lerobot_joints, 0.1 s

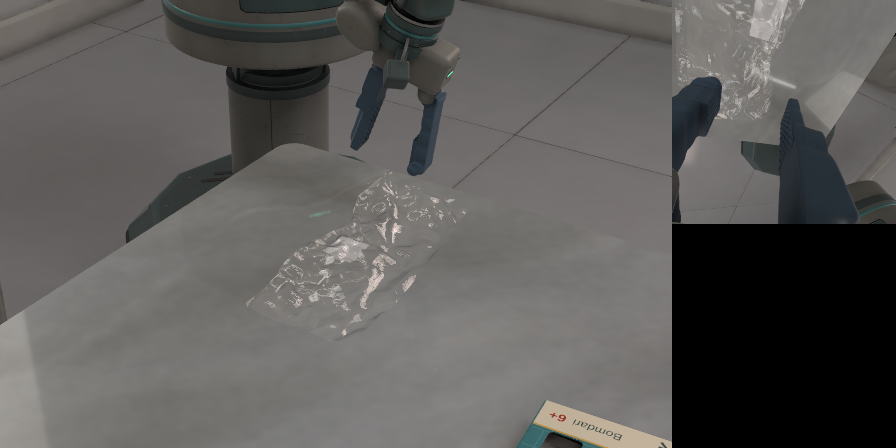R joints -11 57 107 -25 33 -110, 481 30 557, -19 -27 -94, -57 -75 33, 60. Torso joints 25. Camera 1603 -235 1127, -84 17 -51, 20 98 0
{"j1.pos": -11.0, "j2.pos": 56.8, "j3.pos": 106.6, "j4.pos": -24.5, "j5.pos": 33.2, "j6.pos": -109.6, "grip.pos": 67, "t1.pos": 24.9}

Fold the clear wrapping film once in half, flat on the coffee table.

{"j1.pos": -14.7, "j2.pos": 58.5, "j3.pos": 102.7, "j4.pos": -24.8, "j5.pos": 43.6, "j6.pos": -106.7, "grip.pos": 67, "t1.pos": 24.8}
